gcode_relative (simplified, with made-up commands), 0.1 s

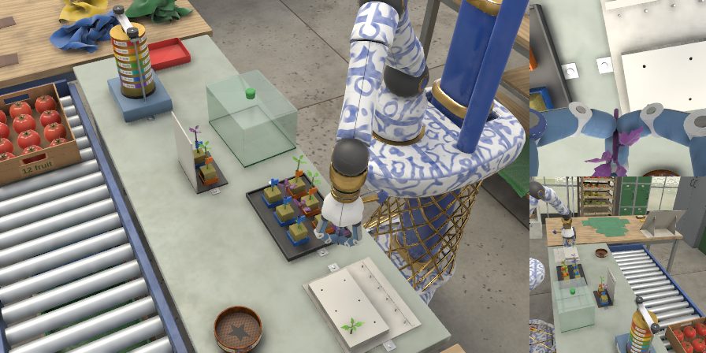R 410 270 132, 0 1 -100, 64 77 1, 1, tips 0 -10 132, 7 4 133, -6 3 133. Base. Camera 909 907 1105, -32 -64 -70, -90 44 0

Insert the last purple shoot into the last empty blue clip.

G91 G1 X1.5 Y-19.0 Z12.9 A0.4 B0.0 C1.0 S0.0
